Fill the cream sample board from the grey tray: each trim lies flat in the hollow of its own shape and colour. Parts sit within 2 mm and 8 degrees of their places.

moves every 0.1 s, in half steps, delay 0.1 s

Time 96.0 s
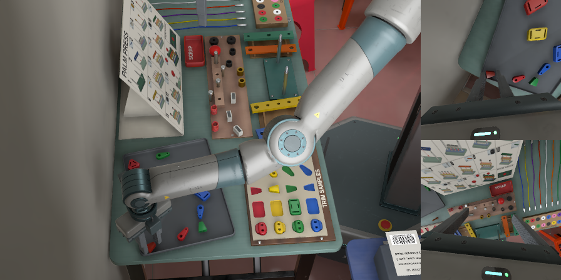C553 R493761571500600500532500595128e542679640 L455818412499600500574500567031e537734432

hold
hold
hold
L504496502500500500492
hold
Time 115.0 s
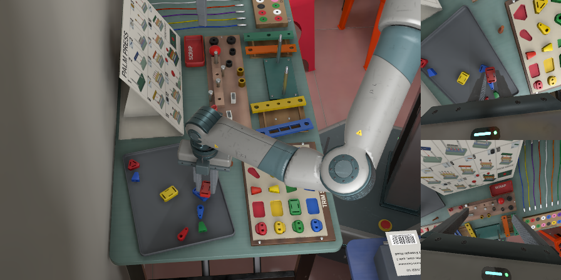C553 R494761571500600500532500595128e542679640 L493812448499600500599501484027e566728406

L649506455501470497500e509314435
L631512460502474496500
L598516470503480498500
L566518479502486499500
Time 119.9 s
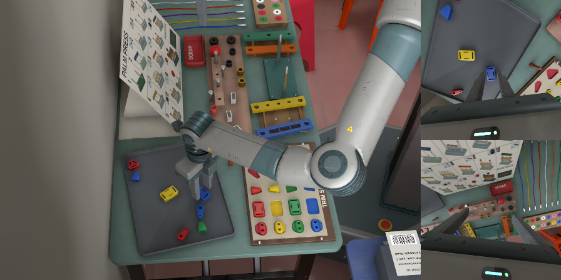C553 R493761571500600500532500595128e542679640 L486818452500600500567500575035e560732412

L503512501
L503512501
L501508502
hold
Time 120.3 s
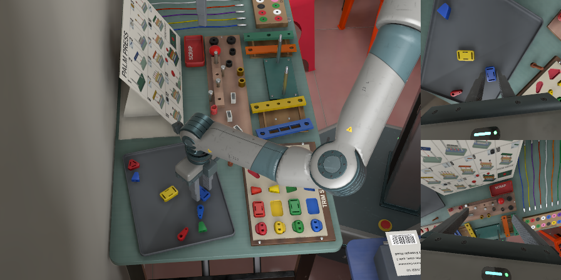C553 R493762571500600500532500595128e542679640 L486819451500600500567500574035e560732412

hold
hold
L503498501500500500488
hold
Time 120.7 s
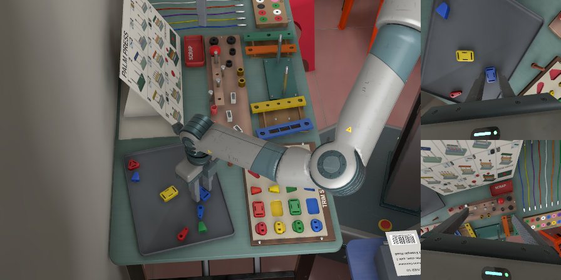C553 R493761571500600500532500595128e542679640 L486820452500600500567500574035e560733412

hold
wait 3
L503480501
L503464501
L505452502
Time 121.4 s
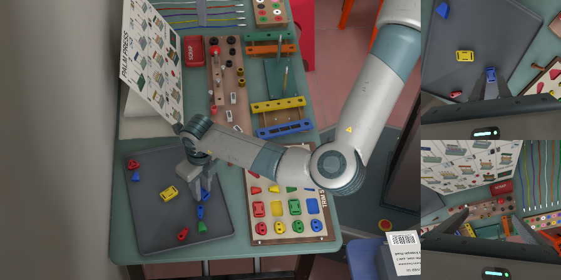C553 R493762571500600500532500595128e542679640 L486820452500600500567500574028e560733412

L513454499500504500500
L543462494500512500500
L575472490500522500500
L616482482500534500500
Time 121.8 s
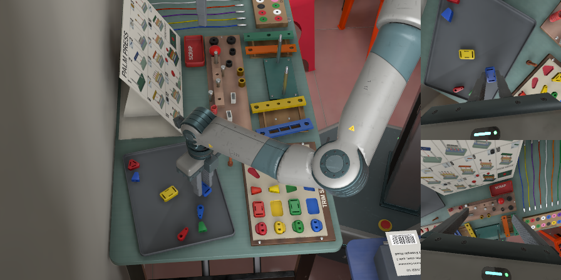C553 R493762571500600500532500595128e542679640 L488813451500600500569500573028e561728409

L647490479500542500500
L662494477500546500500
L666496477501548497500
L666498477501550497500
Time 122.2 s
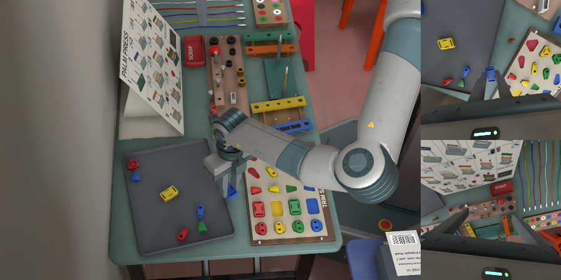C553 R494761571500600500532500595128e542679640 L508811448498600500582501557028e570712397

L666498480501550497500
L667498479501550497500
L668500481501548497500
L656504483502544496500
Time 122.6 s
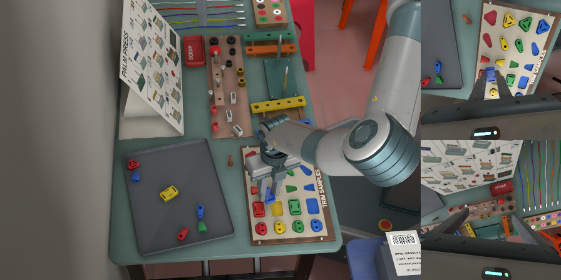C553 R493762571500600500532500595128e542679640 L533812444498600499594502533028e567685392

L636508485502538496500
L603514487501530497500
L571516492502520499500
L541518495500512500500
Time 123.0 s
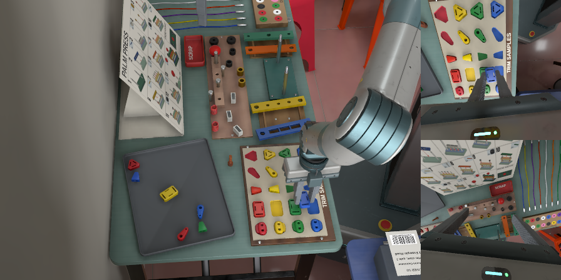C553 R493761571500600500532500595128e542679640 L555813441500600500599500512028e563675394

L521516497
L509512500
L504508500
hold
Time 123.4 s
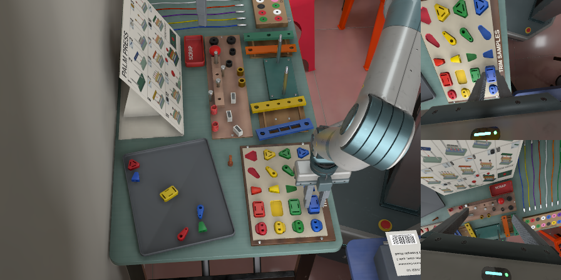C553 R493761571500600500532500595128e542679640 L560816441500600501600500506028e564678393

hold
hold
L500500500
L500502500
L502506499
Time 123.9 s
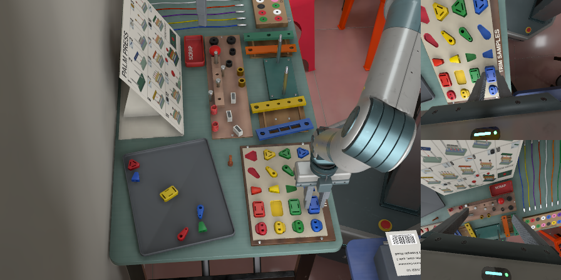C553 R493761571500600500532500595128e542679640 L560817440500600500600500506028e565679393

L502508499
L503508501
L503506501
L503504501
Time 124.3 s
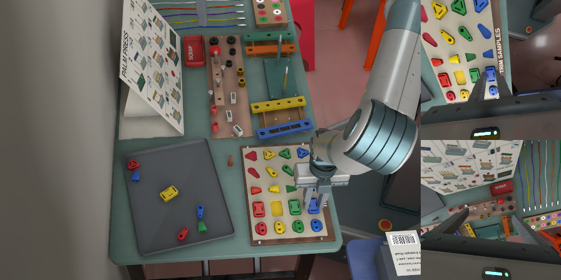C553 R493761571500600500532500595128e542679640 L560818440500600501600500506028e566681393

L503502501500500500510
L503500501500500500505
hold
hold
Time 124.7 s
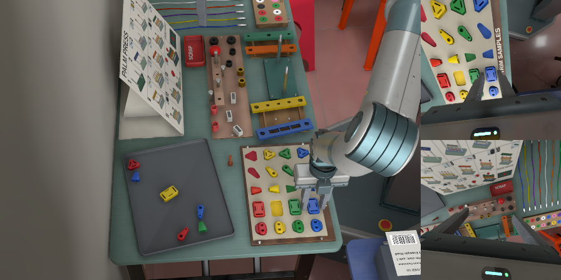C553 R493762571500600500532500595128e542679640 L560819440500600501600500506033e567682393

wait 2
L503484501
L502472499
L498462501
L489464501498498501500
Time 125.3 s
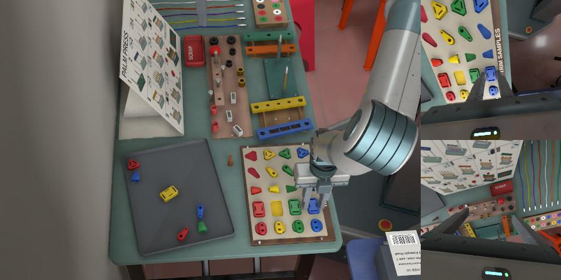C553 R493761571500600500532500595128e542679640 L560818440500600501600500506033e565680393

L457470506498492501500
L423478509500486500521
L377488514500478500500
L347494518500472500500
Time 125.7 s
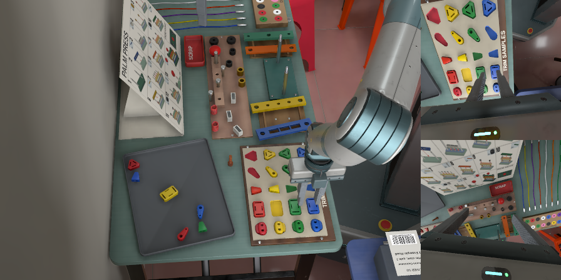C553 R493761571500600500532500595128e542679640 L555813441499600500600501510036e562675394

L337496521500470500500
L343494520500470500500e569666493
L349494521502472499500e562696513
L349496521501472502500e545722543
